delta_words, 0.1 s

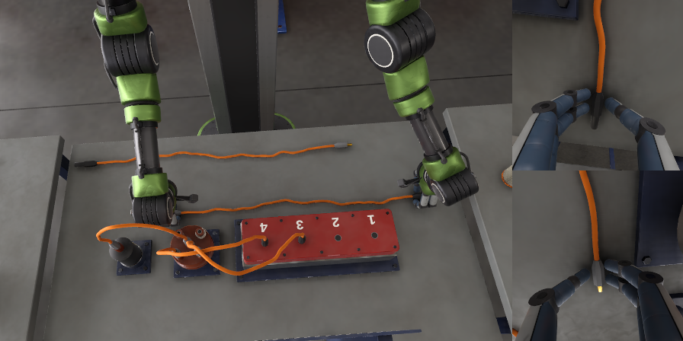R -259 1023 331, -3 100 -2, 7 -1 -100, 20, tips 0 -19 145, 12 18 147, -12 18 146. L 434 1022 377, 10 99 -4, -8 5 100, 20, tips 0 19 146, 12 -18 147, -12 -19 147. Base. Camera 1040, -2 91 41, 100 3 0

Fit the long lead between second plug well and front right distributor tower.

R down 3 tipaway 0 close 20t500521490i500483493m500484494 L left 1 down 3 tipaway 0 close 10t500495500i500506500m500506500 B500500500
